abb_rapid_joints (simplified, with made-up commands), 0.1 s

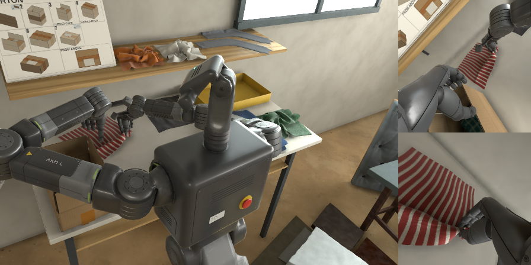R joints 72 7 -78 47 43 -54 45, 681 -49 840, 0 0 -100, 100 6 0, 0, tips 14 35 125, 21 49 125, 4 49 126, -13 47 122, -28 49 110. L joints 106 49 -95 120 67 -73 66, 465 145 1048, 0 0 -100, -98 18 0, 57, tips 15 -11 125, 21 -83 125, 4 -84 126, -13 -83 121, -28 -86 110. Torso joints 306. Base. Camera -488 471 1805, 62 -51 -60, -58 -81 10
T_ROB_R: MoveAbsJ [71.9,7.0,-77.9,46.7,43.4,-54.2,45.2], v10, fine, tool0;
T_ROB_R: g_MoveTo 0.0;
T_ROB_R: Set_thumb [14.1,35.0,125.0];
T_ROB_R: Set_index [20.7,48.6,124.9];
T_ROB_R: Set_middle [4.3,48.9,125.9];
T_ROB_R: Set_ring [-12.9,47.0,121.9];
T_ROB_R: Set_little [-28.0,48.9,109.6];
T_ROB_L: MoveAbsJ [105.6,48.8,-94.8,120.2,67.0,-73.3,65.8], v10, fine, tool0;
T_ROB_L: g_MoveTo 57.3;
T_ROB_L: Set_thumb [14.9,-10.9,124.8];
T_ROB_L: Set_index [20.7,-82.8,125.4];
T_ROB_L: Set_middle [3.6,-83.7,125.6];
T_ROB_L: Set_ring [-12.8,-83.4,121.2];
T_ROB_L: Set_little [-27.7,-86.0,109.6];
Set_torso [306.1];
Set_base [0.0,0.0,0.0];

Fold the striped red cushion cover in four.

T_ROB_R: MoveAbsJ [72.1,5.5,-78.0,45.1,43.3,-54.2,45.0], v500, fine, tool0;
T_ROB_R: Set_thumb [16.5,55.8,117.6];
T_ROB_R: Set_index [19.7,38.0,120.1];
T_ROB_R: Set_middle [4.7,43.9,123.2];
T_ROB_R: Set_ring [-12.9,46.9,121.9];
T_ROB_R: Set_little [-28.0,48.8,109.6];
T_ROB_L: MoveAbsJ [105.3,50.2,-94.9,120.1,67.1,-72.4,64.7], v400, fine, tool0;
T_ROB_L: g_MoveTo 57.5;
T_ROB_L: Set_thumb [14.9,-10.7,124.8];
T_ROB_L: Set_index [20.7,-83.0,125.4];
T_ROB_L: Set_middle [3.7,-83.9,125.6];
T_ROB_L: Set_ring [-12.8,-83.5,121.2];
T_ROB_L: Set_little [-27.6,-85.9,109.7];
Set_base [-9.6,-35.1,-2.9];
